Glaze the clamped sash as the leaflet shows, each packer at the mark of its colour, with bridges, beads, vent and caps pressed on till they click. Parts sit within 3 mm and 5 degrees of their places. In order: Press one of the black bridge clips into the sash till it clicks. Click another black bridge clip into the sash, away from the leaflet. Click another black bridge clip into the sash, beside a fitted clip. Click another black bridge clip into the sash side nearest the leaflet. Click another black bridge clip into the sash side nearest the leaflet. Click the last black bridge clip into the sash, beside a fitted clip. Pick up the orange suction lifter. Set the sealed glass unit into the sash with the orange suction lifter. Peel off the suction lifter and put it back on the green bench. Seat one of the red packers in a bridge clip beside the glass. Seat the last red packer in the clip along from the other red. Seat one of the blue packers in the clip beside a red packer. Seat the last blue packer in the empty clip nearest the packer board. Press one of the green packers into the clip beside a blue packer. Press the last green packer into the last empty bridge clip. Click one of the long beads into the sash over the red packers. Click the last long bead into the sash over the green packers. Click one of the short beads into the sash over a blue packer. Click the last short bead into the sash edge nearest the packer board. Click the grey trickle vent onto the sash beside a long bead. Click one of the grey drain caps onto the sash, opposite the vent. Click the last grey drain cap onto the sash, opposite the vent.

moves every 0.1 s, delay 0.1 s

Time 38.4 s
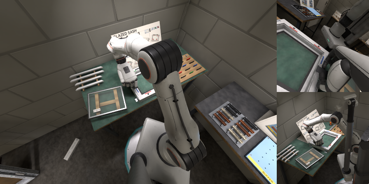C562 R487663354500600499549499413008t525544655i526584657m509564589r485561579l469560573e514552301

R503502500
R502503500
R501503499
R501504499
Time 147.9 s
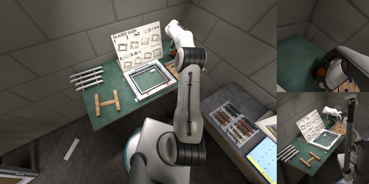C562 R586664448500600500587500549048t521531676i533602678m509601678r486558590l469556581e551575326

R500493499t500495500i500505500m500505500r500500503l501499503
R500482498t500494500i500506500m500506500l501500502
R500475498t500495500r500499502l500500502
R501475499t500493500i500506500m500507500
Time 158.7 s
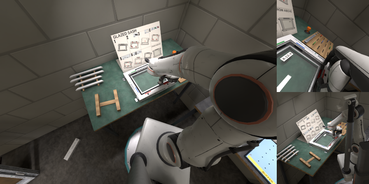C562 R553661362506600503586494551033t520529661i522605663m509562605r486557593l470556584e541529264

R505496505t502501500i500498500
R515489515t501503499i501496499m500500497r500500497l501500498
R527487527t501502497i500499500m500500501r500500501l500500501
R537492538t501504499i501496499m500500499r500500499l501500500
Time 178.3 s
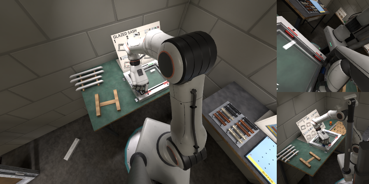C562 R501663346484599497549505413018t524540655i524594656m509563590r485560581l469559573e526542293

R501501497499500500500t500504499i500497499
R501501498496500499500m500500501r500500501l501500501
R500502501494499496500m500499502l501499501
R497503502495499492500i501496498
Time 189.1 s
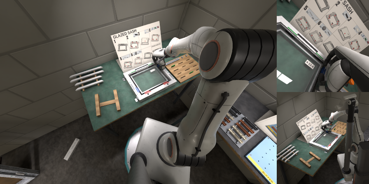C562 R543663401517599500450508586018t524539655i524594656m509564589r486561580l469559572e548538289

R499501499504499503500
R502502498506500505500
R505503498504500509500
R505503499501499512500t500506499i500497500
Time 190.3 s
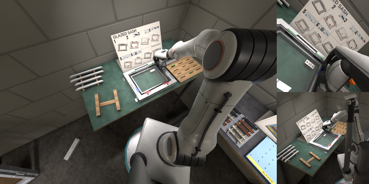C562 R544664401509599506449500586003t525549653i526585654m509563591r486560581l469559573e550537289

Rt500492502i499508502m500499508r500498506l502497504
Rt499487503i498512502m500498511r500498510l500499506
Rt499487503i498511501m500499511r500498509l500499505
Rt499492501m500500507r500499507
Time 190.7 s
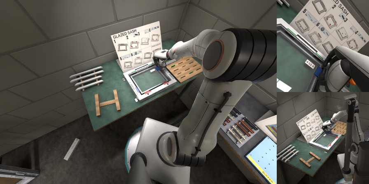C562 R543665401509599505449500586020t524537656i524597656m509561603r486558591l469556579e550537289

Rt500497499i500502500l500500502
Rl500500502
Rl500500502
Rl501500503
hold
R502493499499500506500t498495506i498506506l501500502
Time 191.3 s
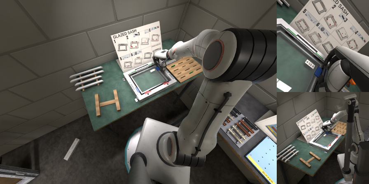C562 R543665401509599505449500586025t524534655i524599656m509562606r486557594l470556583e550537289

R505486500497499512500t497495505
R506487500498499511500
R503494499499500506500t499499501
Rt500499501
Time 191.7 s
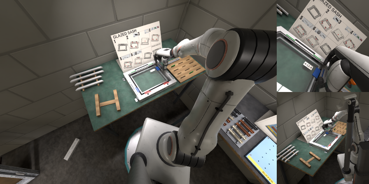C562 R544661401496600503449496586032t521529660i522605662m509562606r486557594l470556585e553538289

Rt500499501
Rt501500500i500499499
R500492499498504499500
R499483499495510497500
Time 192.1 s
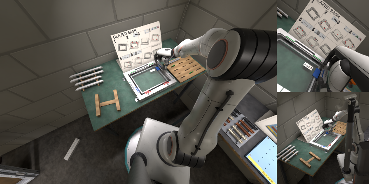C562 R544661401496600502450496587033t522529661i522604662m509562606r486557594l470556585e553538289

R499480499493514497500t500501500i500499500
R499486500493516497500t500504499i500497499m500500498r500500498l500500499
R499493501492517497500t500501500i500499500m500500499r499500500l500499500
R499495501492516497500t500502499i500498499m500500499r500500499l500500499
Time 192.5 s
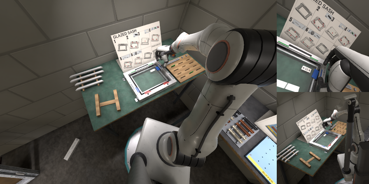C562 R544654401499600492470507595029t522531660i522602661m509562605r486557593l470556584e549536286

R500495501492518497500t501499498i500501500m500500501r500500501l500500501
R501496501492521498500t500502499i500498499m500500499r500500499l500500499
R501496501492522498500t501506499i501494498m500500496r500500496l501501497
R500497500492525499500t501500498i500501500m500500501r500500501l501500500
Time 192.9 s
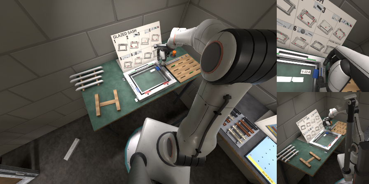C562 R544653401497598480499520598028t522532659i523601660m509562604r486557593l469556584e547537288

R501497499492530500500t501501499i500499500m500500501r500500501l501500500
R501497499493534501500t500496497i500503497m500500503r500500503l500499502
R501497498495535501500t499500500i500500499r500500501
R501499497496535501500t500504499i500497499m500500497r500501497l500500498
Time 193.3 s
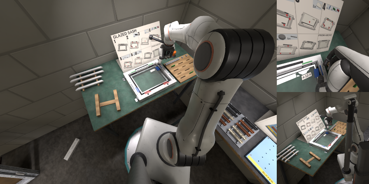C562 R543652401483595474543530585027t523533656i523600658m509562605r486557593l470555584e545539291

R501499496498537500500t501500500i500501500m500500501r499500500l500500501
R501500496499537499500t501503499i501497498m500500499r500500499l500500499
R499500495500536497500t501505498i501495497m500500496r500501496l501501497
R498502495500535495500t500508497i501492497m500500495r500500496
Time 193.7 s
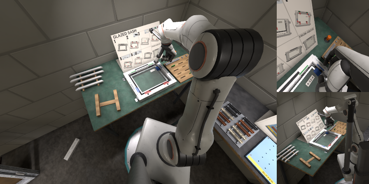C562 R543651400471595486582532548023t523535656i524598657m509562604r486557592l469555583e542540293

R498502495500536494500t500496499i500503500m500500503r500500503l500500502
R498502496500536493500i499506501r500500503l500499504
R497502496499536493500r500500503l500500503
R496503497498536493500r500500501l501500501
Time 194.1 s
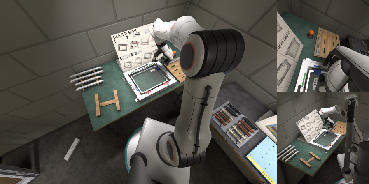C562 R542652400477597502597523498025t524534654i524599656m509562605r486557593l470555584e538544299

R496503497496536493500i500501500
R497503497495536494500
R497503498495536495500
R497504498494535496500
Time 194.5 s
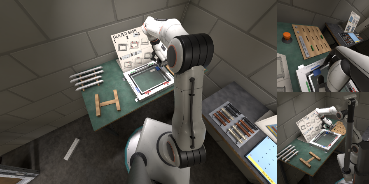C562 R541653399491599508583512445027t524532654i523601656m509562606r486557593l470556584e534556312

R497506499493535496500
R497511499494531497500
R498517499496522499500
R500516499497513500500
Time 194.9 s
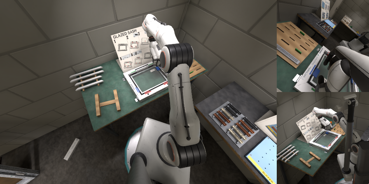C562 R540657399500600502547502412027t524532654i523601656m509562606r486557593l470556584e535573324

R500508499
R500502499500501501500
hold
hold
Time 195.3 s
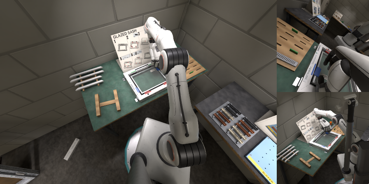C562 R540660399500600500540500408027t524532654i523601656m509562606r486557593l470556584e535576326

hold
hold
R501498498
hold
hold
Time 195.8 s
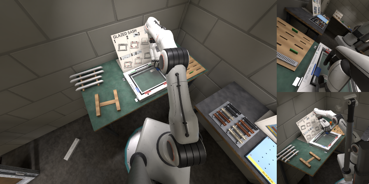C562 R540660399500600500540500408027t524532654i523601656m509562606r486557593l470556584e535575326

hold
R502509499i500501500
R502519499t500499501i500501501
R502521500
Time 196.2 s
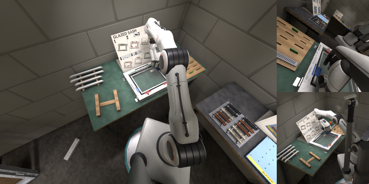C562 R541665399500600500540500408028t524532655i523601657m509562606r486557593l470556584e535577326

R502515500
R501507499
Rt500499501
hold
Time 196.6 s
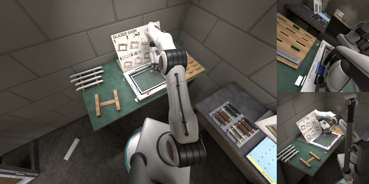C562 R541668399500600501540501408028t523532655i523602657m509562606r486557593l470556584e536577327

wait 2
R501501498t500498502
R501500498
hold
Rt501504499i501495499
